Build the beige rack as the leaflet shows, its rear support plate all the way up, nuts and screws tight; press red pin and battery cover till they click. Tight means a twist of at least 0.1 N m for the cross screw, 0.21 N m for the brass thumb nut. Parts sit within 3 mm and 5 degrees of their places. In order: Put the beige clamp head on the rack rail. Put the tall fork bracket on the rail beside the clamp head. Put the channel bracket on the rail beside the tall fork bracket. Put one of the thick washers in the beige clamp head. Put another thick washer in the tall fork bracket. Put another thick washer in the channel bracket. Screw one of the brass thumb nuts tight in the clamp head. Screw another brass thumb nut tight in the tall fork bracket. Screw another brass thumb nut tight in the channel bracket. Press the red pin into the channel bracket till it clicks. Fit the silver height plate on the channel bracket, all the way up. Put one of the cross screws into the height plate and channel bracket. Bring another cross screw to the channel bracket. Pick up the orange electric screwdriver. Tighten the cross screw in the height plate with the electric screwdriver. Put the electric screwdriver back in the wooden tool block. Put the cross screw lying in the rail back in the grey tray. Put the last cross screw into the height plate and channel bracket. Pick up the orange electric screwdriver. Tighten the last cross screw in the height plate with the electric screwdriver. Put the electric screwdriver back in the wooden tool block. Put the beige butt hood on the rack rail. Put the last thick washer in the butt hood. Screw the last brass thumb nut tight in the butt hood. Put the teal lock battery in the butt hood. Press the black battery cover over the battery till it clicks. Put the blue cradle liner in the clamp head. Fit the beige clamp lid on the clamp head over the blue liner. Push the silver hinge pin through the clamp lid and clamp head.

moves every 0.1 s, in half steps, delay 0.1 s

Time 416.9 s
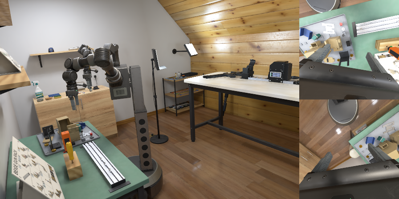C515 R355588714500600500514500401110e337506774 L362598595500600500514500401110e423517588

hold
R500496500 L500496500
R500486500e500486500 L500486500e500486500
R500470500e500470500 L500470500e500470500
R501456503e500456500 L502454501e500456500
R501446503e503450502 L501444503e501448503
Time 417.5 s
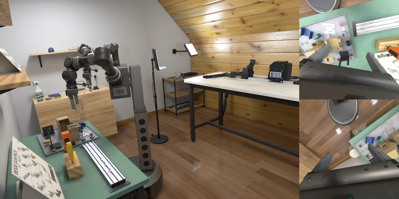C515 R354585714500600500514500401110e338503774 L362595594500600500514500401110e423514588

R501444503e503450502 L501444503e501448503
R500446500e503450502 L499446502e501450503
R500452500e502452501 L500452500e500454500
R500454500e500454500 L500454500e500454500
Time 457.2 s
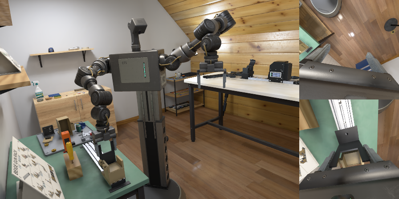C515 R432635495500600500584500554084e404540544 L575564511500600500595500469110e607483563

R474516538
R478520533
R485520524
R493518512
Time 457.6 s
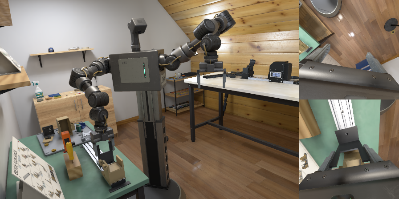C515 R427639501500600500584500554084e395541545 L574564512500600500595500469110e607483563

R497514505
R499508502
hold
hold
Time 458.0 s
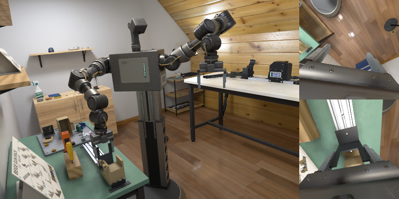C515 R426642503500600500584500554084e394543546 L575564512500600500595500469110e607483563

hold
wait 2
R502496501
hold
hold
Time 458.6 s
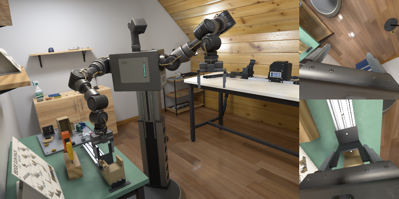C515 R426642503500600500584500554084e394544546 L574564512500600500595500469110e607483563

R499502502
R499508502
R499514502
R500514500
hold
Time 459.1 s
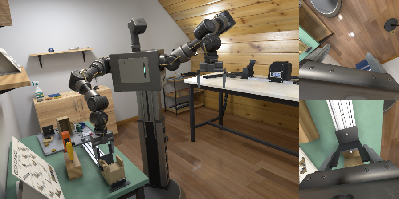C515 R426644503500600500584500554084e394545546 L574564512500600500595500469110e607483563

hold
hold
R499500502500500500516
hold
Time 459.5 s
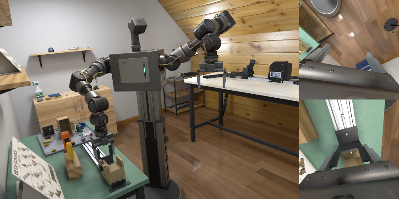C515 R426645503500600500584500554084e394546546 L574564512500600500595500469110e607483563

hold
hold
R500490500
R500472500e497472498
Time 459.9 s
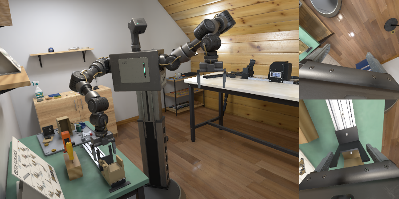C515 R426645503500600500584500554100e394546546 L574564512500600500595500469110e607483563

R500448500
R501434503
R498422503
R497414505
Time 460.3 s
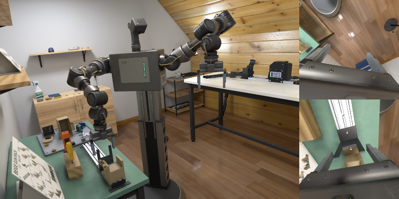C515 R426636503500600500584500554100e393539546 L574564512500600500595500469110e607483563

R488412521
R472418551
R452438579e412446533
R437468595500498500500
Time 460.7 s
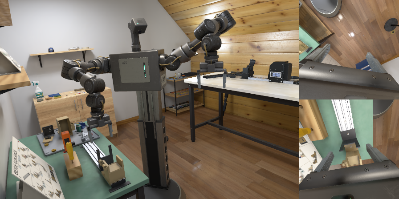C515 R423619509500600500584500554100e385528548 L575564511500600500595500469110e607483563

R428494604
R425504604
R423506600
R421504599503498499500e408496563
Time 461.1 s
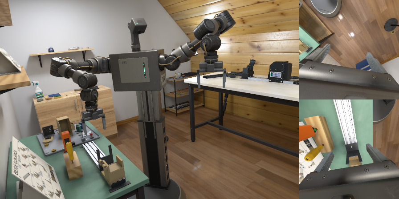C515 R410617528500600499584501555100e366524557 L574564512500600500595500469110e607483563

R417504597e411496570
R416504596e411498577
R412506594e413502585
R410504590500498500500
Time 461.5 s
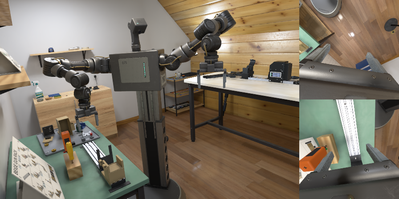C515 R394618546500600500583500555100e348523570 L575564512500600500595500469110e607483563

R408504589
R409504585502498501500
R407504584
R406504581502498501500
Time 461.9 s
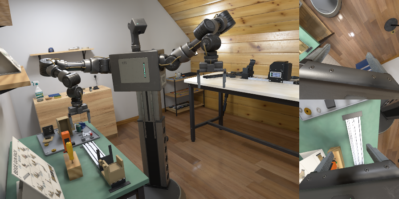C515 R377619563500600500583500556100e332525590 L574564512500600500595500469110e607483563

R404504582e444508634
R404504582500498500500e454508641
R403502579e466514645
R401502578
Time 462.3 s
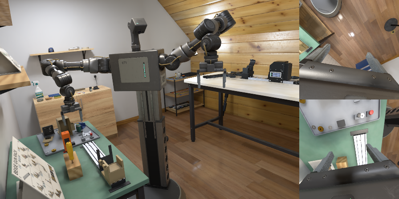C515 R358619579500600500582500557100e321526615 L574564512500600500595500469110e607483563

R402504576
R400502575502498501500
R400504575
R399504577
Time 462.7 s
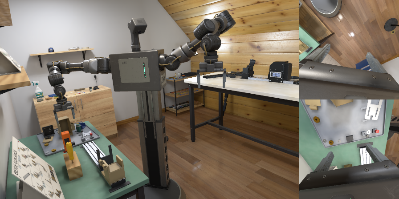C515 R339620593501600500581500558100e317532643 L574564512500600500595500469110e607483563

R399504577
R400504575499498502500
R400504575
R399504574e518506563
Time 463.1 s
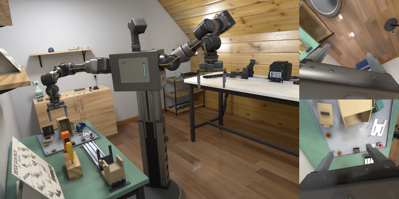C515 R320621608501600500581500559100e321538664 L574564512500600500595500469110e607483563

R398502576e516490547 Le500498500
R400502575502498501500e511480535
R400502575e510478525
R400504575e505474515
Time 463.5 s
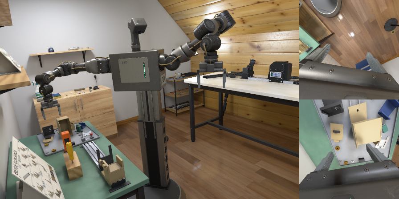C515 R303622621501600500580499560100e325538675 L574564512500600500595500469110e607483563

R406518574501500503500e501476503
R416540568e495488490
R428566557501498503500
R442584545
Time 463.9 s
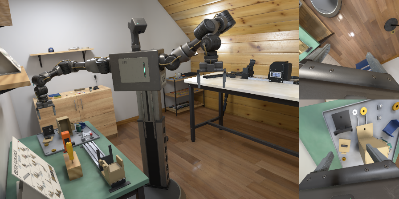C515 R286625636501600500580499560100e325534676 L574564512500600500595500469110e607483563

R457586532
R470572522
R483548513
R492524505
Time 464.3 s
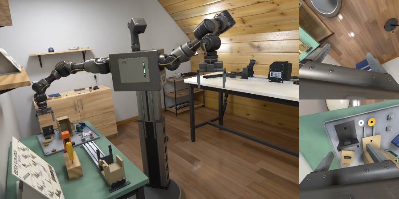C515 R276640644501600500580499561100e322537669 L574564512500600500595500469110e607483563

hold
hold
hold
hold
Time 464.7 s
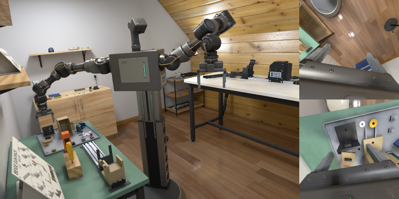C515 R276643645500600500579500561100e322538667 L574564512500600500595500469110e607483563

hold
hold
R501502498
hold
hold
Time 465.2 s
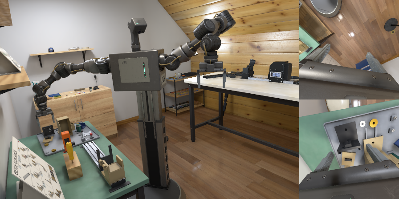C515 R275643644500600500579500561100e322538667 L574564512500600500595500469110e607483563

hold
R500516496
R502534492
R504552493
R503558495
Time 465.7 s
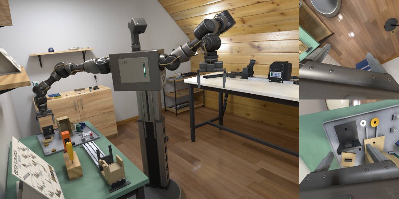C515 R276646643500600500580500561100e321539665 L574564512500600500595500469110e607483563

R501552498
R501538498
R499520502
hold
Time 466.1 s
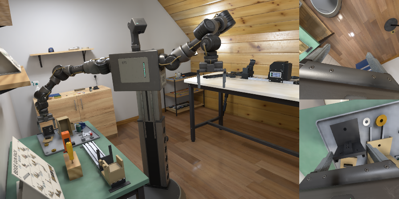C515 R276656643500600500579500561100e320543659 L574564512500600500595500469110e607483563

hold
hold
hold
hold
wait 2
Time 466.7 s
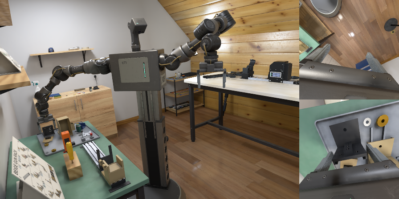C515 R276657643500600500579500561100e320544659 L574564512500600500595500469110e607483563

hold
R500498500500500500467
hold
hold
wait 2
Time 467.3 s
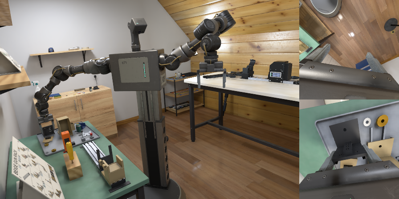C515 R276657643500600500579500561080e320544659 L574564512500600500595500469110e607483563

hold
R500490500
R502474497500498500500
R505454480500490500500
R512442453500478500500
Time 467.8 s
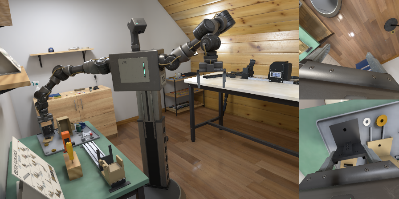C515 R276654643500600500579500561080e320543660 L574564512500600500595500469110e607483563

R524434426500466500500
R533436410500456500500
R541440401500448500500
R550446402498446499500
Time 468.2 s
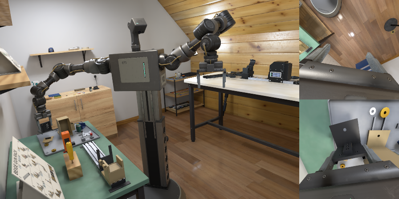C515 R281643629500600500562500578080e320539662 L574564512500600500595500469110e607483563

R559446407498444499500
R566444414500442500500
R574444421500442500500
R581444425500440500500
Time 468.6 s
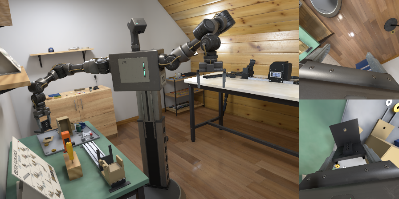C515 R292633611500600500529500596080e320538659 L574564512500600500595500469110e607483563

R586448431500440500500
R592458437500438500500
R601474442498438499500
R605492447498438499500
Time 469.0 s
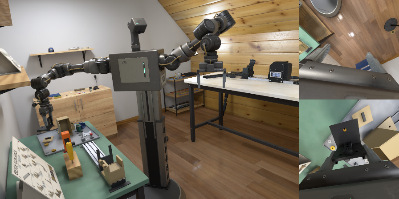C515 R306625600500600500494500600080e319538655 L574564512500600500595500469110e607483563

R608506449500436500500
R612512451500436500500e492508439
R614512455500436500500e495506427
R613510456500438500500e497504423
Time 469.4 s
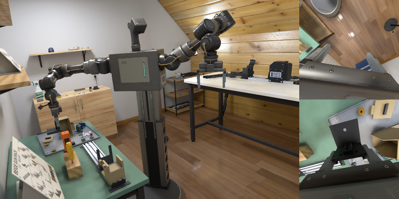C515 R329626589499600500448500586080e318539646 L574564512500600500595500469110e607483563

R614510459501438498500e501502409
R614510459501438498500e505494400
R612510458500438500500e512482383
R611510455498436499500e524488376
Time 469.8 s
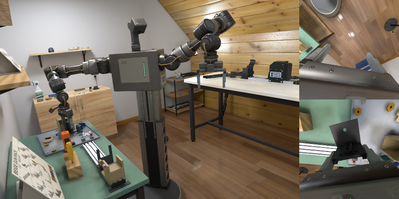C515 R351628581500600500418500557080e318540629 L574564512500600500595500469110e607483563

R611510453500436500500e533484365
R608510449500436500500e545492364
R604510444500436500500e556498366
R603510438498436499500e564506375
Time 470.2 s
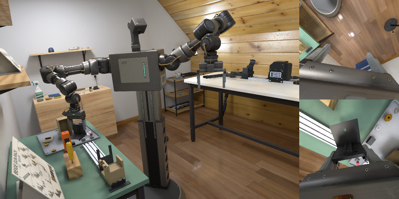C515 R371631571499600500402499518080e324537604 L574564512500600500595500469110e607483563

R597516433498436499500
R590526428498436499500
R577534427500442500500
R568542427500446500500
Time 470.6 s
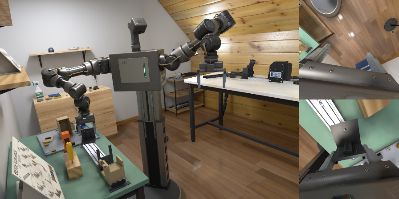C515 R390636558500600500403500475080e337540581 L574564512500600500595500469110e607483563

R553540432498454499500
R538532446498466499500
R522518464497478501500
R510506483
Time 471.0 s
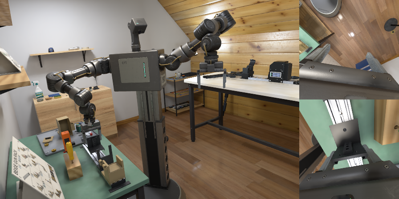C515 R399643546500600501414500449080e349546568 L574564511500600500595500469110e607483563

hold
R499496502498500499500
R499496502
hold
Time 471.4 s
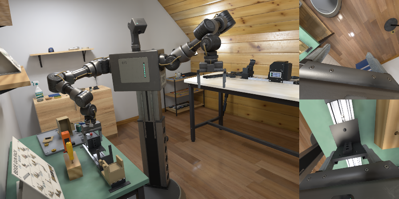C515 R400644545500600500416500446080e351547567 L574564512500600500595500469110e607483563

R502496497
R509504485
R519512472
R526520462498498499500
